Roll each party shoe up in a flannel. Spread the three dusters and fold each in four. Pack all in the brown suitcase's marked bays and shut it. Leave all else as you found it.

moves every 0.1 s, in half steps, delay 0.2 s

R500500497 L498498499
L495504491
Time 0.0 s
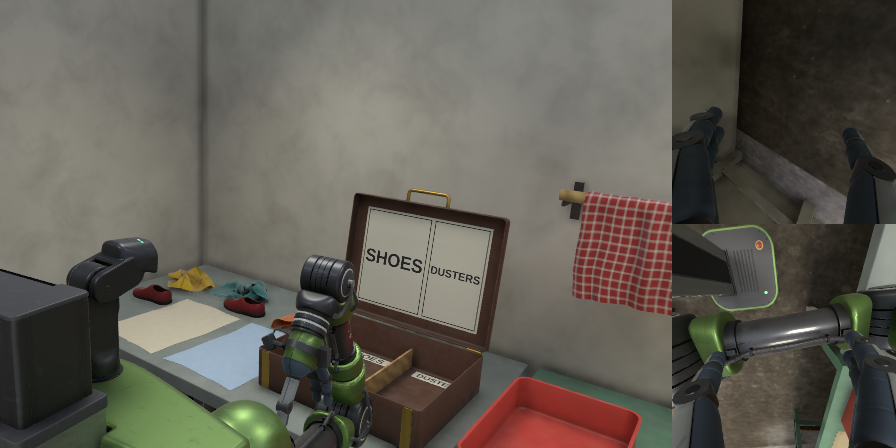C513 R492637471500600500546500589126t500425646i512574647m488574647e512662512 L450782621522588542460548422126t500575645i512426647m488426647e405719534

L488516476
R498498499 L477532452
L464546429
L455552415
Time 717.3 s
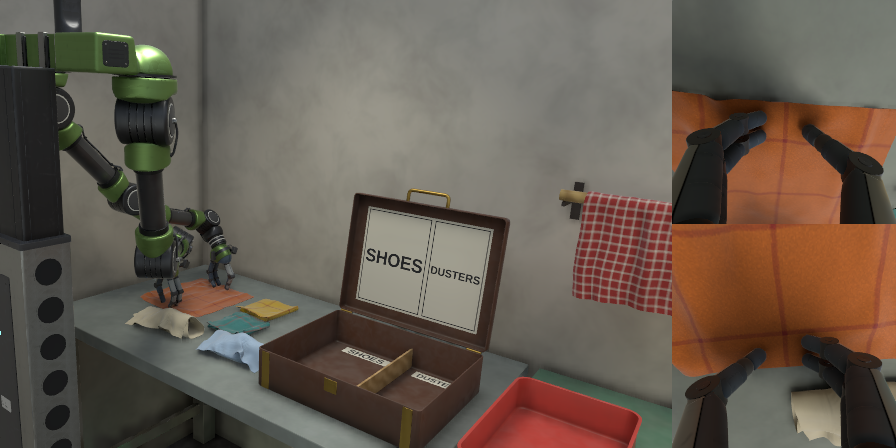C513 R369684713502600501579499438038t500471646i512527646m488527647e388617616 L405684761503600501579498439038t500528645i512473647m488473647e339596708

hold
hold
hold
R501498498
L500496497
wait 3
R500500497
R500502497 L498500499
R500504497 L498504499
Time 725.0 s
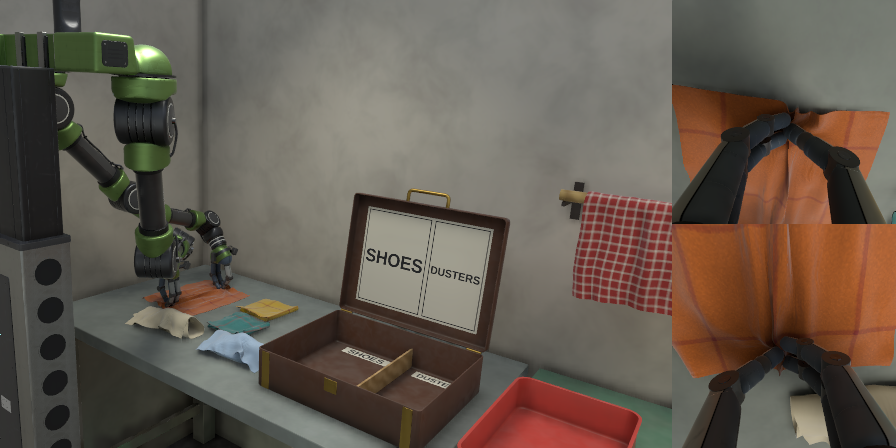C513 R369685714502600502579499438000t500491645i512504647m488504646e389617616 L405685761503600501579498439000t500508645i512498647m488497646e340595709

R498462499 L501462498498500503500
R500462497 L498462496
R498466496 L498464496
R500478497 L498476496m500507497
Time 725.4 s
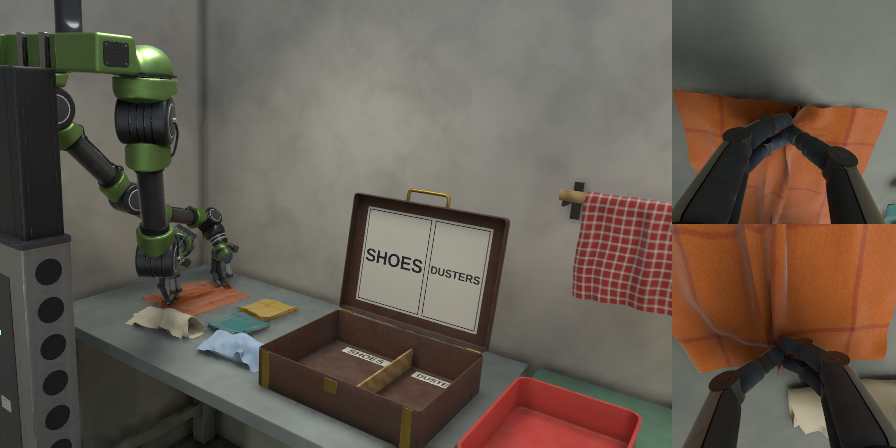C513 R369682713501600499580499440000t500492645i512504647m488504646e389617617 L405682761500600500579499439000t500505644i512500646m488499645e340596708

hold
hold
hold
Li500506496
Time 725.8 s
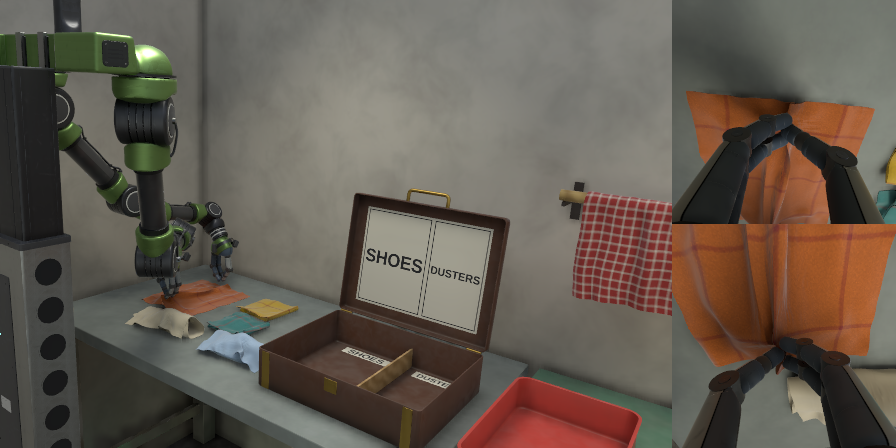C513 R369677713501600499580498440000t500492645i512504647m488504646e389617617 L405677761500600499579499439000t500505644i512500646m488499645e339597706

hold
Lt500491496m500506497
L498500496t500499498i500498498m500498499
L500502497t500514501i500484500m500483501
L498504496501500498500t500521502i500479501m500475502
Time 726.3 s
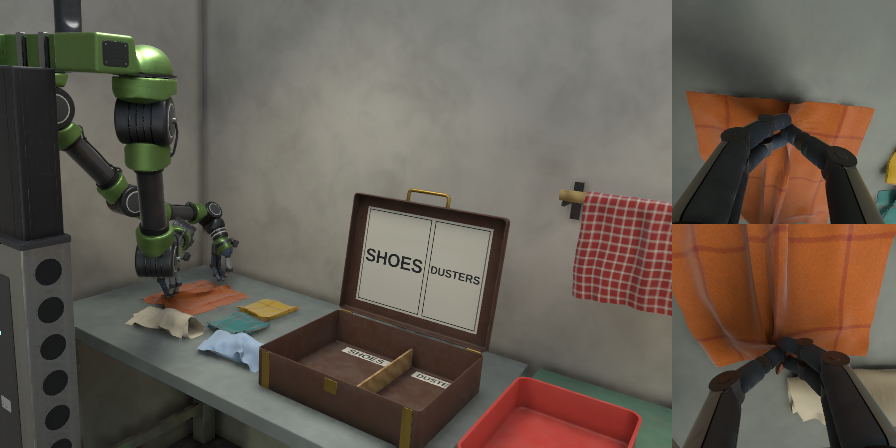C513 R369677713501600499580498440000t500492645i512504647m488504646e389617617 L405677761500600499579499439000t500505644i512499646m488499645e339597706

L498504496t500523503i500475502m500478502
L496506495m500484501
L496506495503500500500t500508500i500490500
L496506495
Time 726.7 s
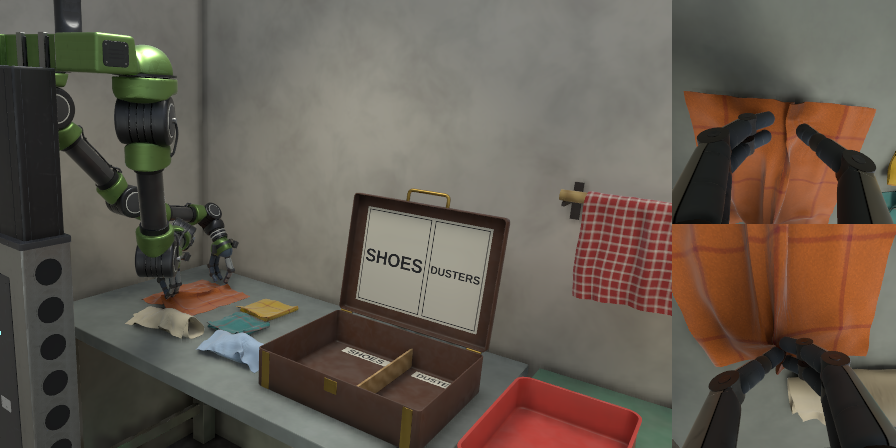C513 R369677713501600499580498440000t500492645i512504647m488504646e389617617 L405678760501600500579499439031t500525646i512478647m488477647e339598706

L498506496
L498506496
L498506496501500498500
L498506496
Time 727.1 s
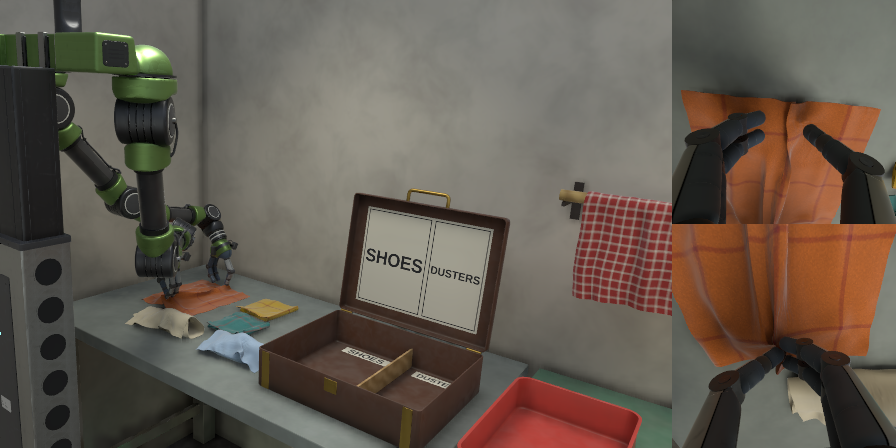C513 R369677713501600499580498440000t500492645i512504647m488504646e389617617 L404679760501600500579500439042t500530645i512472647m488471647e338599705

L498506496
L498504496503500500500
L498502496
L498500496
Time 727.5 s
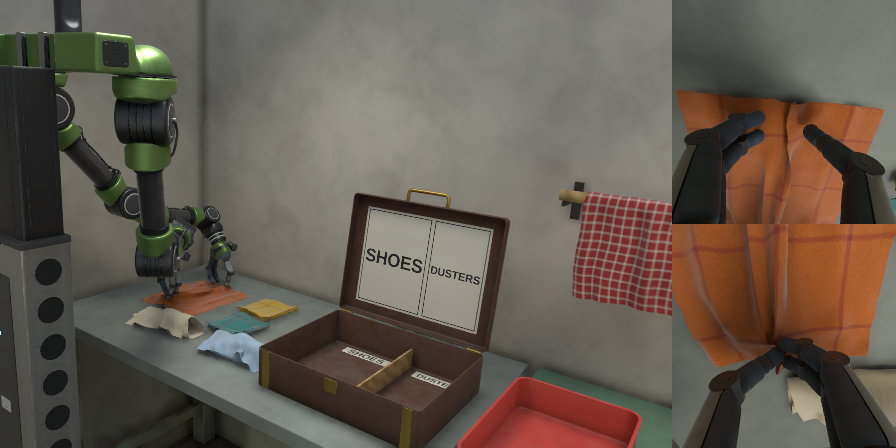C513 R369677713501600499580498440000t500492645i512504647m488504646e389617617 L404681760501600501579500439042t500530645i512471647m488471647e338599705

hold
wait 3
L498502499t500499500i500501500m500501500
L498506499500502500500t500495499i500504499m500504499
L500510500t500497500i500503500m500504500
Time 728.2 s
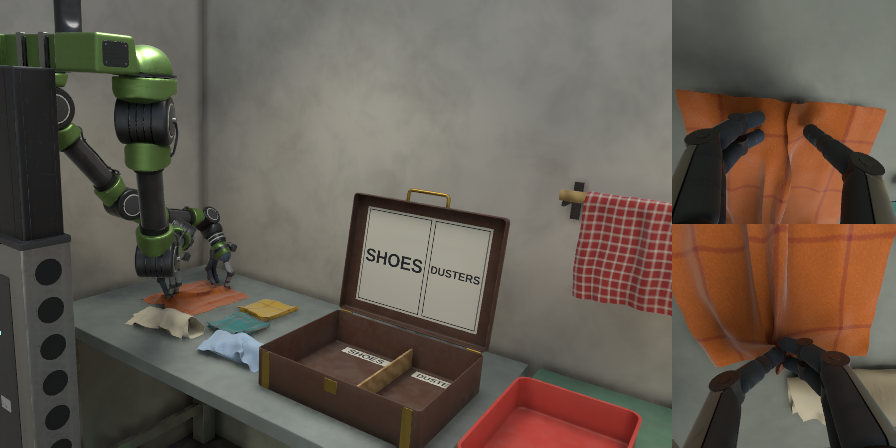C513 R369677713501600499580498440000t500492645i512504647m488504646e389617617 L404681759501600502579500439042t500530645i512471647m488471647e337600704

L502512501t500497499m500503499
L502512501t500493499i500506499m500506499
L502510501t500498500i500501500m500502500
Lt500494499i500505499m500505499
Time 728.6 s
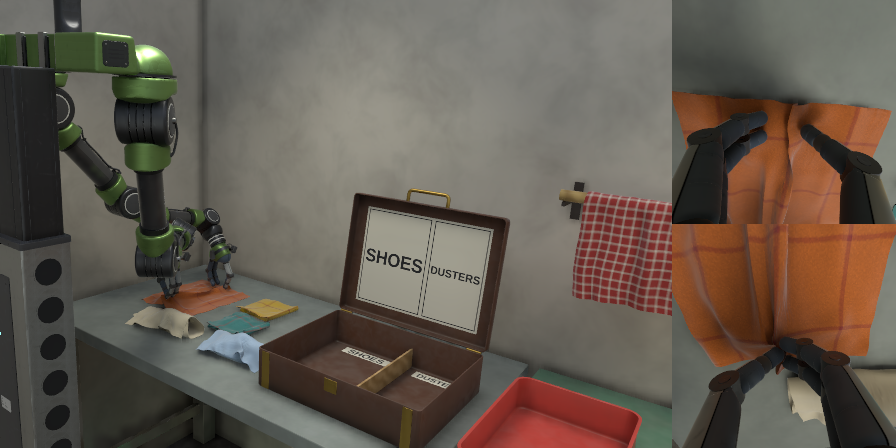C513 R369677713501600499580498440000t500492645i512504647m488504646e389617617 L404683760501600502579500438036t500527645i512474646m488475647e338598705

Lt500502501i500499501m500498501
hold
hold
L500498497
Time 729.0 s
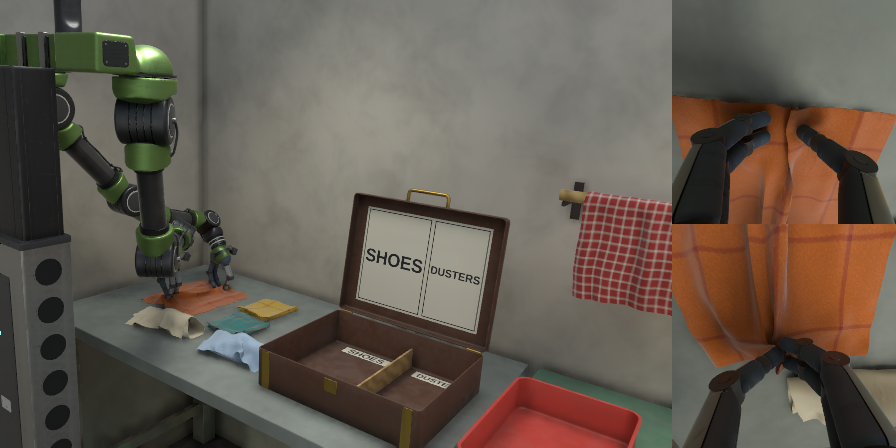C513 R369677713501600499580498440000t500492645i512504647m488504646e389617617 L404685760501600502579500438027t500522644i512478646m488478646e339597707

L500502497t500501500i500499500
L500504497
L500506497
L498508496
